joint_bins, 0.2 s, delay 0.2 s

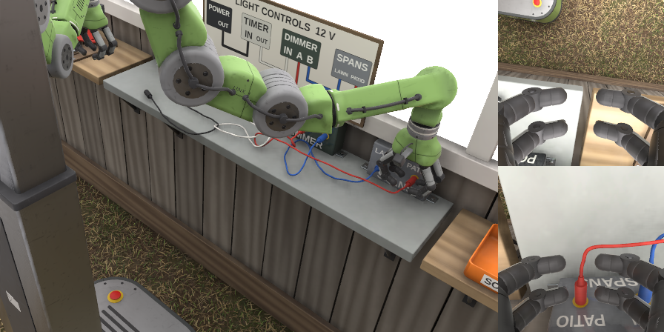R joints 38 15 36 49 143 118 13, 499 -506 56, 7 0 -100, 1 100 0, 27, tips 18 -21 131, 18 21 131, -18 21 131, -18 -21 131. L joints 36 -14 34 98 106 163 -12, 357 393 88, 1 0 -100, -12 99 0, 27, tips 18 21 131, 18 -21 131, -18 -21 131, -18 21 131. Torso joints 749. Base. Camera -416 -766 760, 63 48 -61, 64 -76 7

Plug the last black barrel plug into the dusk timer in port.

132 95 150 149 110 150 126 53 128 128 128 128 128 128 128 128 128 128 128 128 108 139 100 147 128 125 193 53 128 128 128 128 128 128 128 128 128 128 128 128 128 128 128 128
